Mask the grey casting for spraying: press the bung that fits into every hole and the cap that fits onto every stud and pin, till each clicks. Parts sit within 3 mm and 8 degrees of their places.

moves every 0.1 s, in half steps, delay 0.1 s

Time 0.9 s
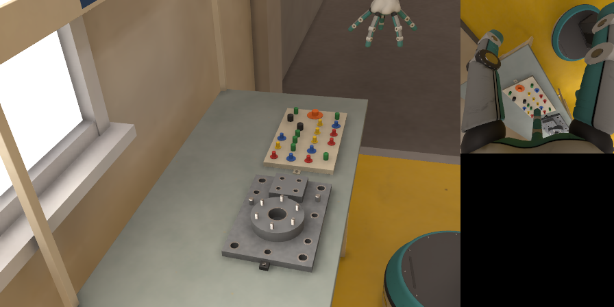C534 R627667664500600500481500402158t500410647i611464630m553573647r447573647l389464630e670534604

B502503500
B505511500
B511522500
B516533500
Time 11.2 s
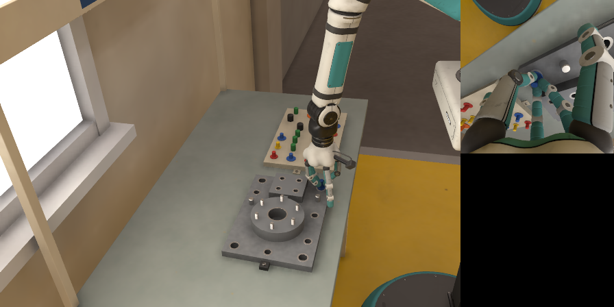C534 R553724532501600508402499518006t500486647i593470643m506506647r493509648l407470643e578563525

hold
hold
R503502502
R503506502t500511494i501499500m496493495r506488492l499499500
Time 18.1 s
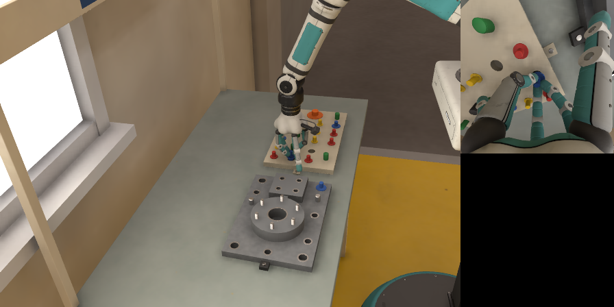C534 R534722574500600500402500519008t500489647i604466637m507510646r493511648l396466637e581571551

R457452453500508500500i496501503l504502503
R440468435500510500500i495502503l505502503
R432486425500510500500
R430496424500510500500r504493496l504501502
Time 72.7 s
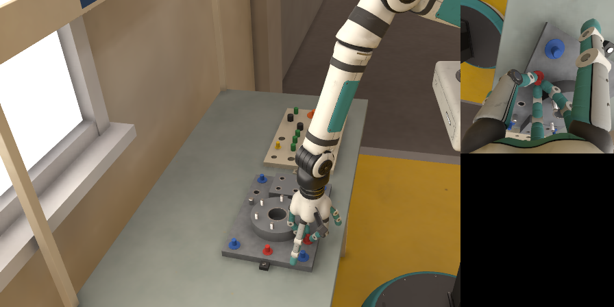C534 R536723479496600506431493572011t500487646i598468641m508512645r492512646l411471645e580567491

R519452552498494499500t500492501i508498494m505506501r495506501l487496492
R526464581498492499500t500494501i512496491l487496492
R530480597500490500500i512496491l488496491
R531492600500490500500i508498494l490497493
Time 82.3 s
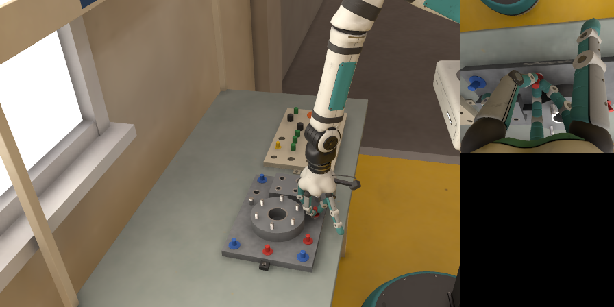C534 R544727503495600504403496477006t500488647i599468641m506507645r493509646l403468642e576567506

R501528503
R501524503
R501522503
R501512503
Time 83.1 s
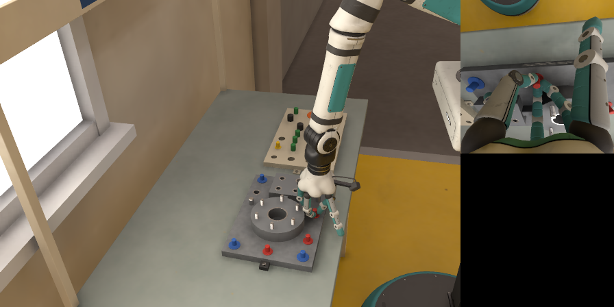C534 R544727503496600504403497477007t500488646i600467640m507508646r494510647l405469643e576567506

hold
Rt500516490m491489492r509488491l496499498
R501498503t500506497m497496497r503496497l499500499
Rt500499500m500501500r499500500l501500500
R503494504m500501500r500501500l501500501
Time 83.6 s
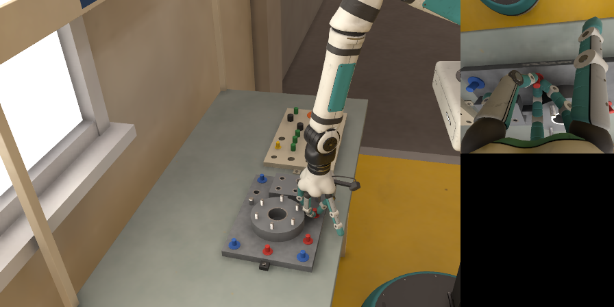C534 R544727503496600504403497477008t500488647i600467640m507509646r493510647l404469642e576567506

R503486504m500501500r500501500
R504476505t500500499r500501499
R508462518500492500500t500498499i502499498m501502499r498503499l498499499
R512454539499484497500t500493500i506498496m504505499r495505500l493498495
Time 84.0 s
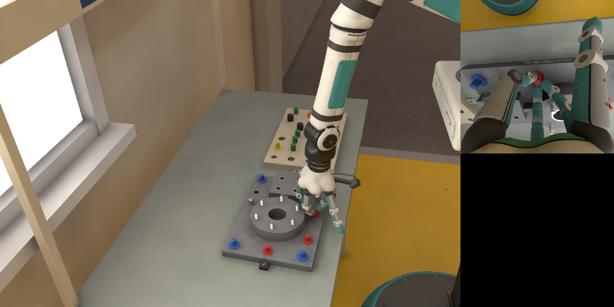C534 R544724504495600504403496476011t500486646i600467640m508511647r493511646l404469643e579563507

R523460570499478497500t500492500i509497493m505507500r494506500l492498494
R531472593501476498500i508498494l489497491
R534486604501474498500t500497500i505499496l489497491
R534494606501474498500i504499496l491497493
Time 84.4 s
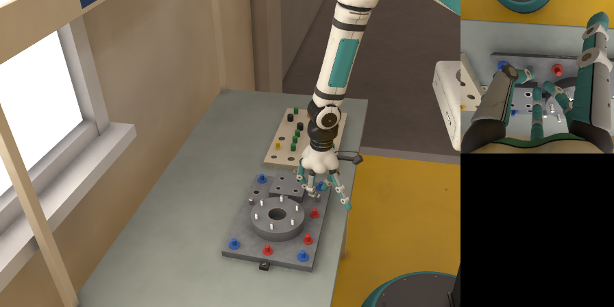C534 R549716520496600503408498460026t500478646i606465635m513517646r487517646l398467639e583556520

R534496606501474498500i505498495m500501500l494498495
R533496605501474498500i506498495
R534498606501474498500l496498496
R534500606501474498500l495498495
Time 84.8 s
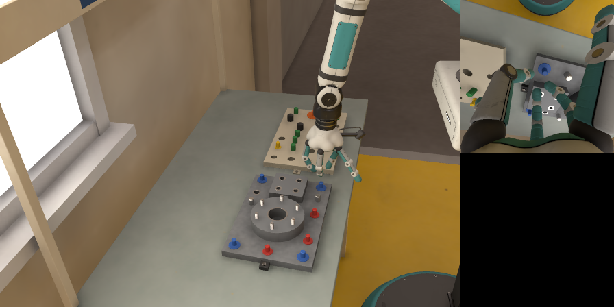C534 R557716546497600502419499441028t500478646i612464630m513518646r487518646l391465633e587555537

R534500606501474498500
R532500607501472498500
R533498605501472498500
R534498606501474498500
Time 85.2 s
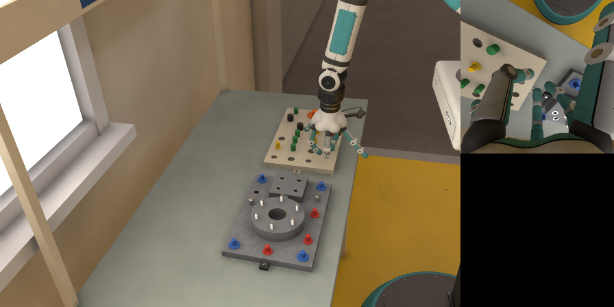C534 R564716569498600501433499426028t500478646i613463629m513518646r487518646l387463629e593556552

R534500606501474498500
R533500605501474498500
R531502600501474498500
R530504595501474498500
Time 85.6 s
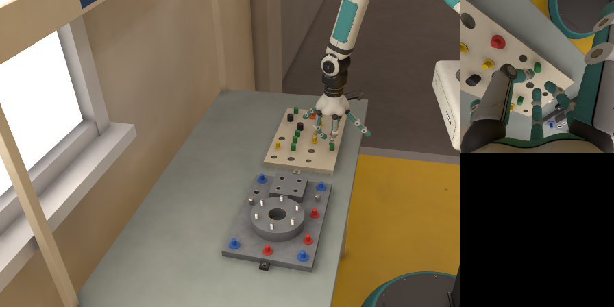C534 R570716589499600500447499415028t500478646i613463629m513518646r487518646l387463629e600559565

R526508581501474498500
R522510563501476498500
R514512540501482498500
R507514520501490498500
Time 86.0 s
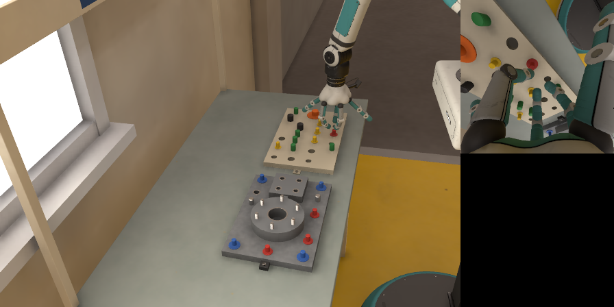C534 R575719606500600499465499406028t500478646i613463629m513518646r487518646l387463629e604564573

R503508506
hold
hold
hold
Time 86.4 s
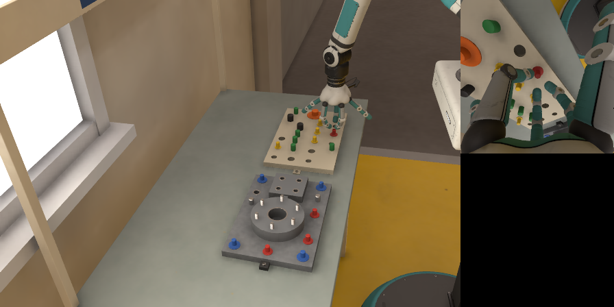C534 R576720607500600500466500406028t500478646i613463629m513518646r487518646l387463629e603565574

R503498499
hold
R501498498
R502498497
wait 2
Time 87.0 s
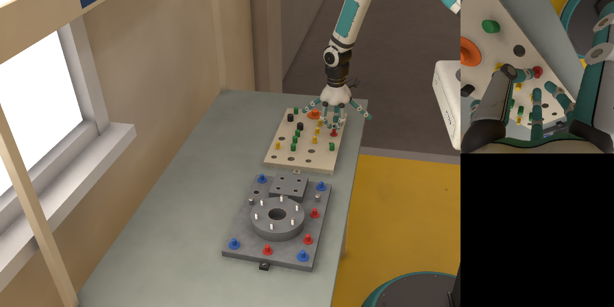C534 R576720607500600500466500406028t500478646i613463629m513518646r487518646l387463629e603565574

hold
R501514498t500503500m498498500r502498500
R501528498t500504500m497496500r503497500
R501530498t500504500
R501524498t500504500m497496500r503496500
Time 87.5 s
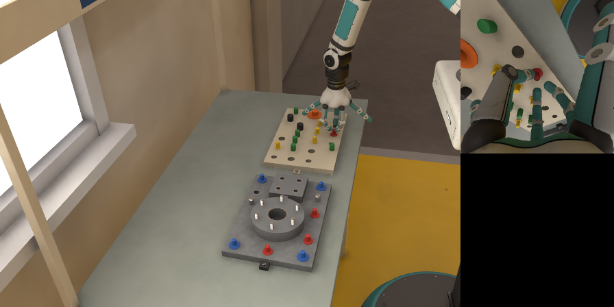C534 R576724607501600500466500406023t500481646i613463629m511516647r488516646l387463629e602569576

R501516498t500504500m497496500r503496500
R501508498t500504500m497496500
R501502498t500505500m497496500r503496500
R503500499t500505500m497496500r503496500
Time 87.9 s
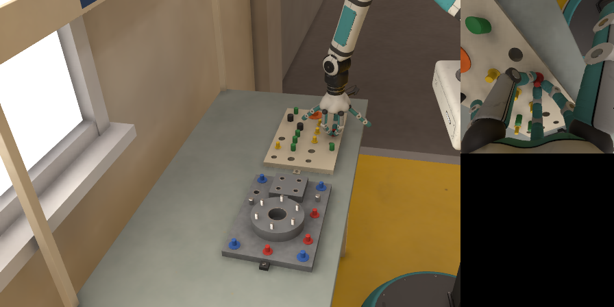C534 R576727607500600500466500406013t500485646i613463629m508511647r491512647l387463629e601571577

Rt500499500m499499500r503496500
Rt500501499m499498499r501499499
R501498498t500504497i499500501m497495497r502497497l502501502
R501494498t500509496i496501504m495494496r503495496l505502505
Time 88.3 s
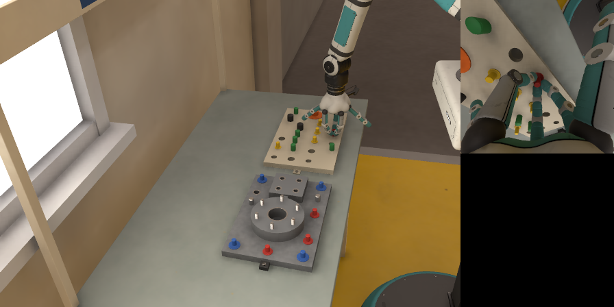C534 R576727607500600500466500406010t500486647i613463629m508510647r493510647l387463629e601571577

R501488498i494502505r503496497l506502505
R503480499i493502506l506502505
R499472497500498500500t500506497i494502505l506502505
R488458484500488500500i494502505r504496497l506502505
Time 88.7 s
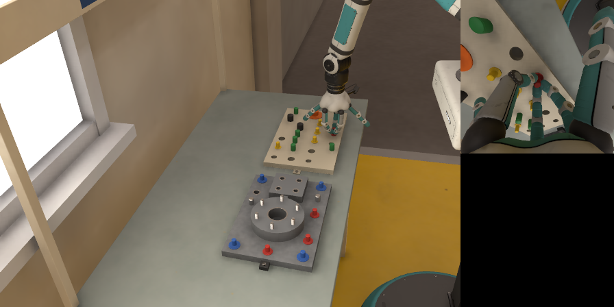C534 R576724607500600500466500406008t500488646i607465635m507510647r493510646l393465634e602568575

R472446468500476500500i494502505l506502504
R451454448500468500500i495502504m497494496l506502504
R437470433500466500500i497501502l506502504
R430484424499466502500l507502504
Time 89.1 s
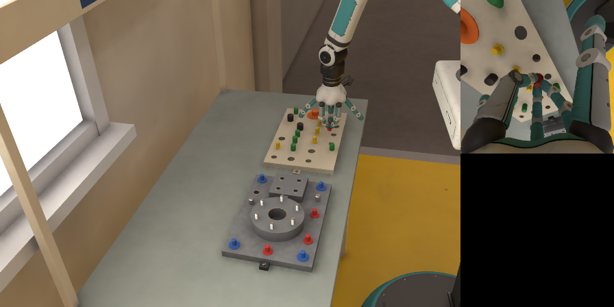C534 R568715599500600500485500401008t500488646i600467640m507510647r493510646l400468640e599561566

R428490423499466502500t500506496m496494496r503495497l507502504
R430494424500466500500t500507496
R430498424500466500500r504495497l504501502
R430500424499466502500l503501501
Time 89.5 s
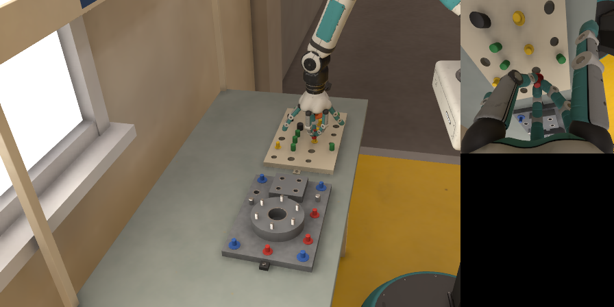C534 R552713582501600501511500401008t500488646i597469642m507510647r493510646l407470644e590561555

R429498426499466502500
R430498424497466501500l502501501
R430498424497466501500
R429498426499466502500
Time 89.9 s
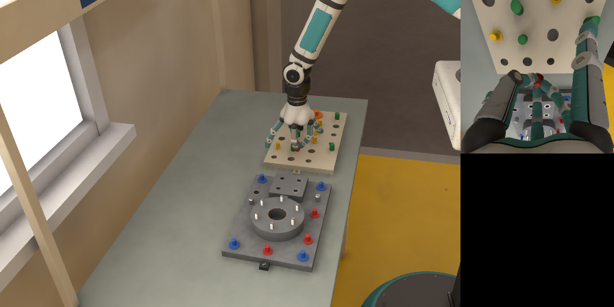C534 R536714565500600500536500407008t500488646i597469642m507510647r493510646l410471645e583564544

R429498426499466502500
R430500424500466500500
R429500426499466502500
R433504431499466502500
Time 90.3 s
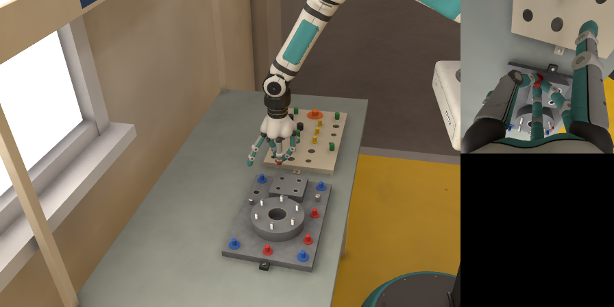C534 R520714549501600500559500419008t500488646i597469642m507510647r493510646l411471645e576568534

R439506436499466502500
R450512447499466502500
R462516458499468502500
R477518476500478500500
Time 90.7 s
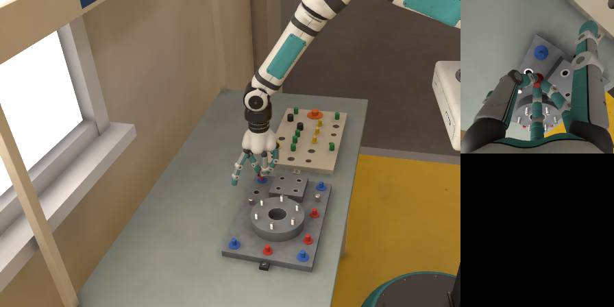C534 R507716536500600500578500437008t500488646i597469642m507510647r493510646l411471645e571576527

R490516490500490500500
hold
R502500501
R503498502499500502500
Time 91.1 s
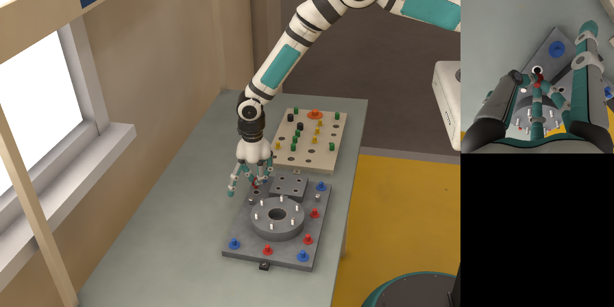C534 R504719533500600500582500443008t500488646i597469642m507510647r493510646l411471645e570578526

hold
hold
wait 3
R503498504
hold
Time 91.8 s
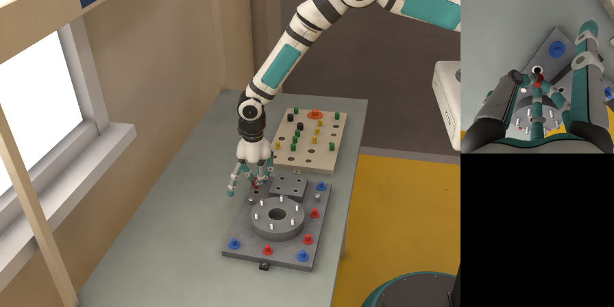C534 R504719533500600500582500443008t500488646i597469642m507510647r493510646l411471645e570578526

hold
R502498501
hold
R502502501
R502512501502500501500
R502518501
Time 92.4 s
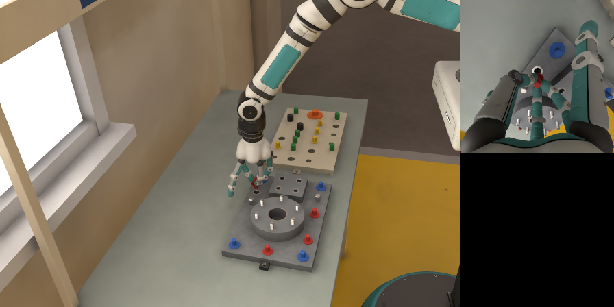C534 R504720533500600501582501443008t500488646i597469642m507510647r493510646l411471645e569579526

R504516500
R503512502
R503510502
R502508501
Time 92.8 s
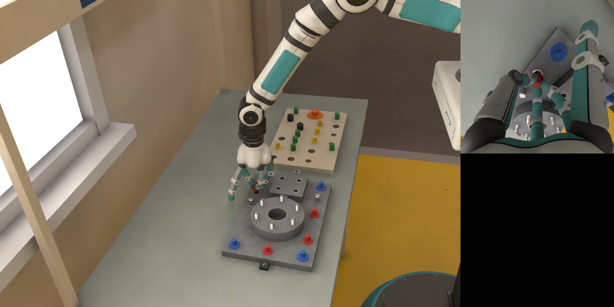C534 R504724533500600501582501443008t500488646i597469642m507510647r493510646l411471645e568582526

R502504501
R502502501
hold
hold
R502506501t500509495i503499498m494491494r505494495l499499499
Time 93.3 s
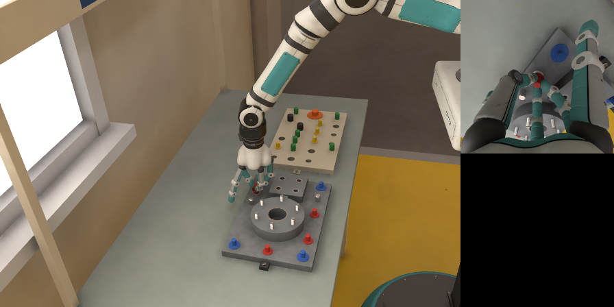C534 R504725533500600501582501443008t500488646i597469642m507510647r493510646l411471645e568582526

R502512501t500515491i504499497m491486491r509489492l497499498
R503514502t500520487m488483487r511486489l498499499
R503516502i502499498l499500500
R503518502l501500501
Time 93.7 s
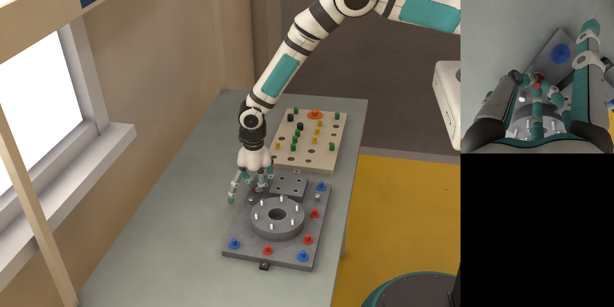C534 R504726533499600501582501443007t500488646i597468642m507509646r494509645l409470644e568584526

R503520502i503499498m489484488l502501501
R504524500r510486489
R503522502
R503522502
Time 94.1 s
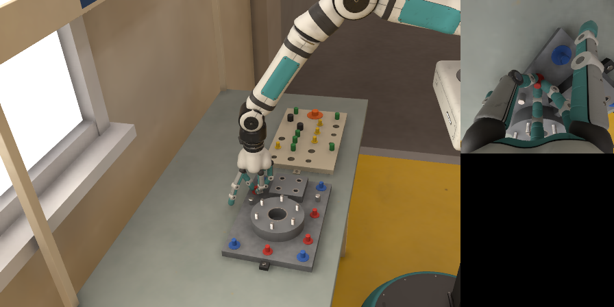C534 R504728533499600501582501443006t500489646i597468642m507509646r494509645l411471645e567585526

R503520502
R503510502
R503500502
R503496502
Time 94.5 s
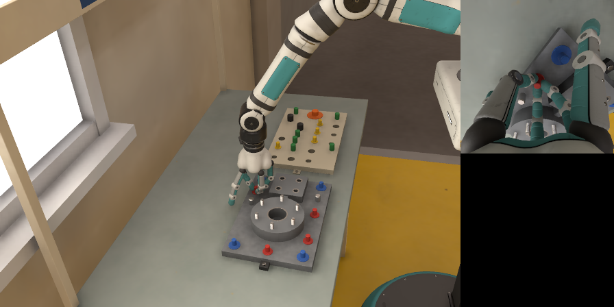C534 R504728533499600501582501443007t500489646i598468641m507509646r494509645l411471645e567585526

R502494501
R502494501500500500500
hold
hold
R503496502t500510494i501500500m494491494r505492495
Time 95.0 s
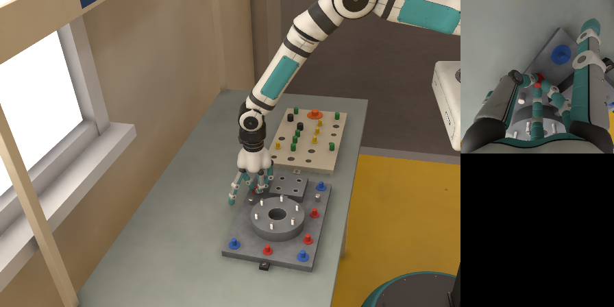C534 R504727533500600501582501443007t500489646i598468641m507510646r494509645l411471645e567584526

R503498502t500500499m500499500r500499500
Rt500499500m500501500r500501500
R502496501m501501500
R502486501t500500499i499500501r500501499
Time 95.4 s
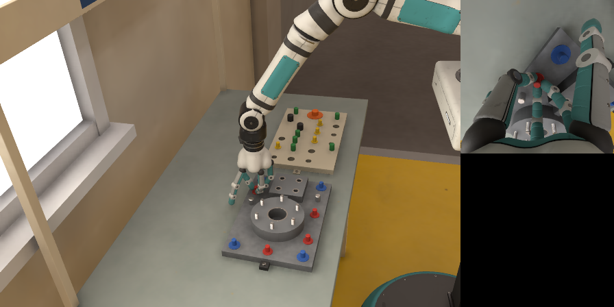C534 R504727533500600501582501443011t500486646i599468641m508511647r493511646l411471645e568584526

R503474504t500500499m501501499
R508460518500504500500t500496499i500499500m503504499r497504499l498499499
R515450538500510500500t500491500i507498495m505507499r494507500l488496493
R526456567500516500500t500488501i510497492m507509500r492510501l484495491
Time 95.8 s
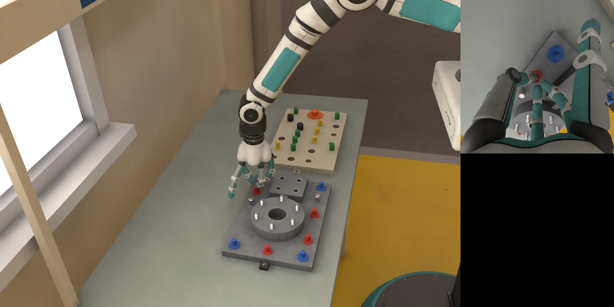C534 R506719537500600501580501440018t500483645i599467640m510514646r491514645l408470644e570578528

R535470593500518500500t500489501i507498494m506509501r493509501l484495490
R537484606498518499500r495506501l488496491
R537492606498518499500i504499496
R540496605500518500500i511496490
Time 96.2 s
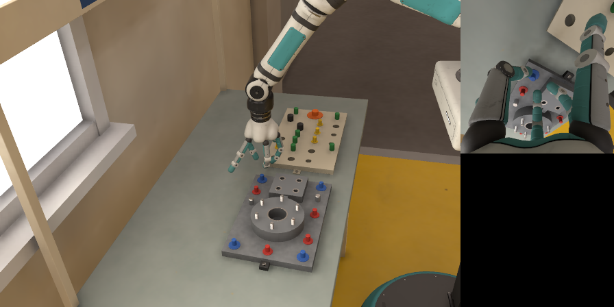C534 R513715558500600500571500430039t500472646i603467638m516522647r484522646l392465634e575573540

R540498605500518500500l496499496
R540498605500518500500
R539498607502518501500
R537498606503516499500
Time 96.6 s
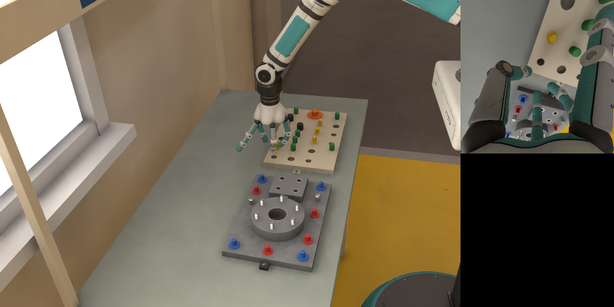C534 R521715582499600500561500421040t500472646i611464631m516523647r483523646l392465633e580573553

R538500604501516498500
R538500604500518500500
R538498604500518500500
R540498605500518500500
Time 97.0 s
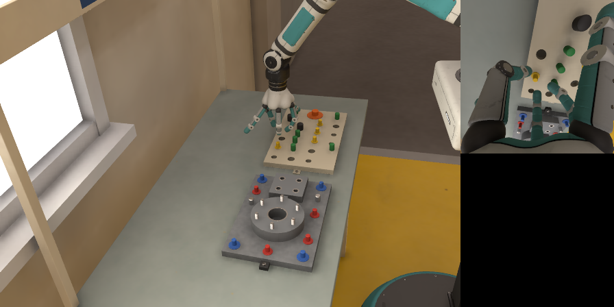C534 R529715605500600500550500413040t500472646i611464631m516523647r483523646l392465633e585577565

R538500604502518501500
R537502601502518501500
R535504593500518500500
R531506579500518500500
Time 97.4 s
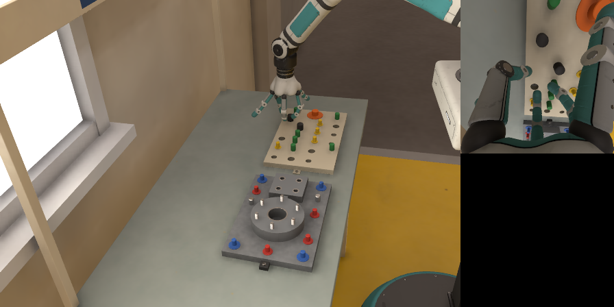C534 R537716627500600499538499407040t500472646i611464631m516523647r483523646l392465633e591583575

R525510562501516498500
R517512539503512499500
R509512521502508501500
R503506506
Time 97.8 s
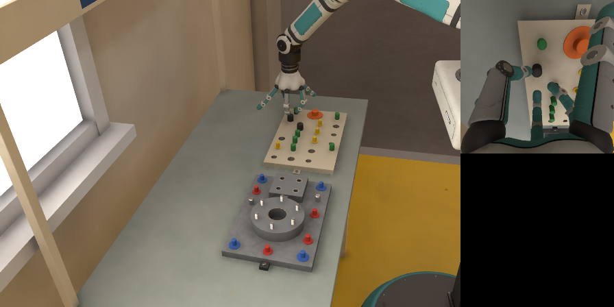C534 R541719637500600499529500404040t500472646i611464631m516523647r483523646l392465633e593589580

hold
R501498498
R501498498
R501500498t500501500i502500498m499498500r501499500l496498496
R502512497t500505500m497496500r503497500
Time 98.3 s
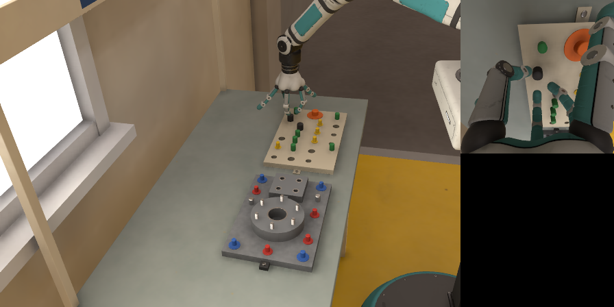C534 R541719637500600500528500404040t500472646i611464631m516523647r483523646l392465633e593590580

R502524497m497496500
R501528498t500505500m497496500r503496500
R501524498t500505500m497496500r502496500
R504516497t500504500i503499497m497496500r502496500l497499497
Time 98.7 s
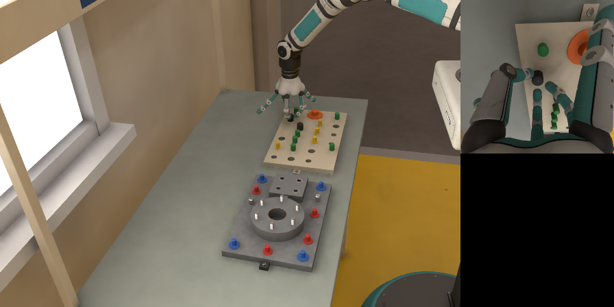C534 R541725637500600500528500404029t500478646i610464632m513518647r487519646l390464632e592594581

R503508499t500505500m497495500r503496500
R501502498t500505500m497495500r503496500
Rt500505500m497495500r503496500
Rt500499500m499499499r503496500
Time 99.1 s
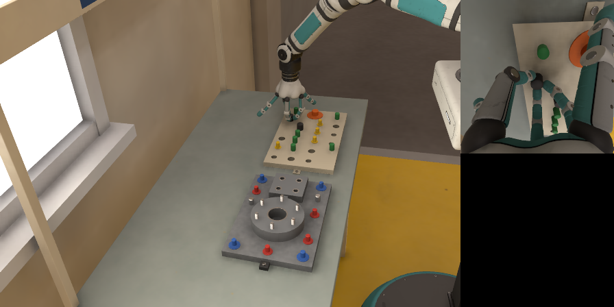C534 R541727637500600500528500404020t500482647i610464632m511514648r489515647l390464632e592595581

Rt500503499i502499498m497497498r501498499
Rt500506496i499500500m496495496r503496497l499500500
Rt500507496i497501503l503501502
Rt500505497i496501504m497496498r502498498l504502504
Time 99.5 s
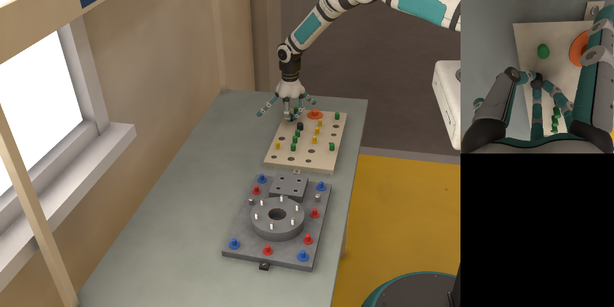C534 R541727637500600500528500404018t500483646i608465634m510513647r490514647l391464633e592595581

R502498497i497501502m498496498l506502505
Ri498501502l506502505
Ri499500501r502497498
hold
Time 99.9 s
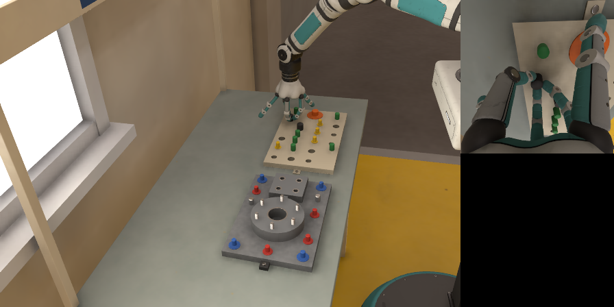C534 R541727637500600500528500404018t500483646i603467638m510513647r490514646l397467638e592595581

hold
R501494498t500505498i499500500
R500486496l501500501
R500466488i499501501
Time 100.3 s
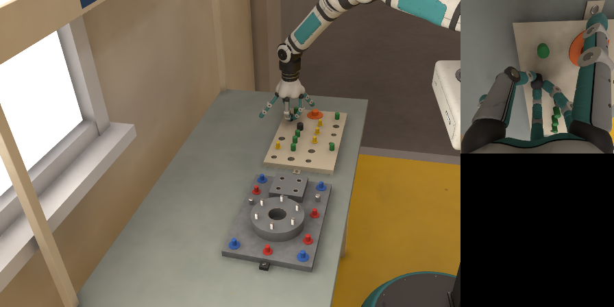C534 R541725636500600500528500404017t500483646i602467638m510513647r490514646l399467639e592594581

R495448476500498500500i495502503
R484442450500494500500m497495498l499500499
R475450422500492500500i498501502l499500499
R469466407500492500500i497501502
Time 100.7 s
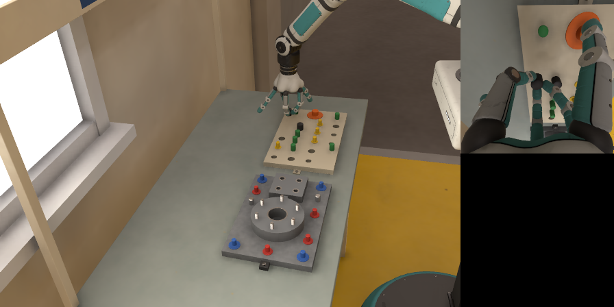C534 R537715627499600500532500405017t500483646i598468641m510513647r490514646l399467639e591582575

R466480401500492500500l502501501
R467490399498492499500i499500500l503501502
R467496399498492499500i500500499l504501502
R467498399500492500500i499500500l504501502
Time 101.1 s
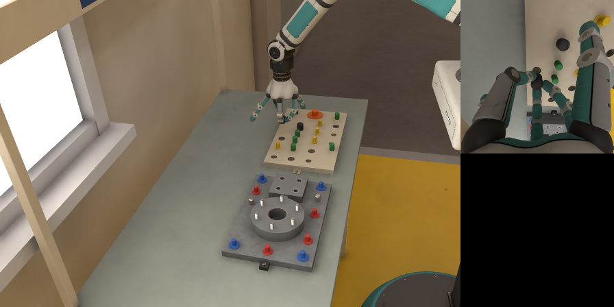C534 R530713605500600500538500407017t500483646i597469641m510513647r490514646l401468640e586575564

R467498399500492500500i497501501
R467498399500492500500i497501502l504501502
R469498400498492499500
R468498402497490501500
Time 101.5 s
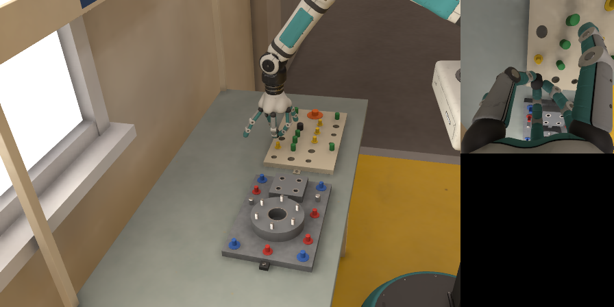C534 R522713583501600500543500410017t500483646i594470643m510513647r490514646l406469642e581572553

R466498401499490502500
R467498399500492500500
R469498400500492500500
R468498402499492502500
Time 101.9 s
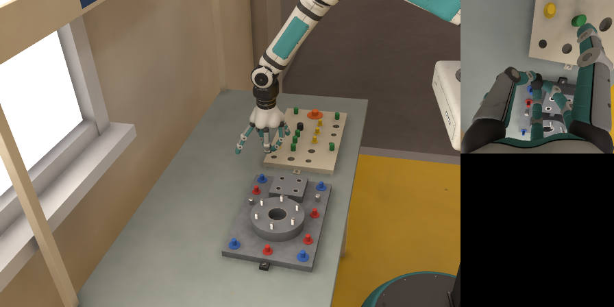C534 R514713561500600501549500413017t500483646i593470643m510513647r490514646l406469643e577571541

R468498402497492501500
R468498402498492499500
R468500402500492500500
R468502406499492502500
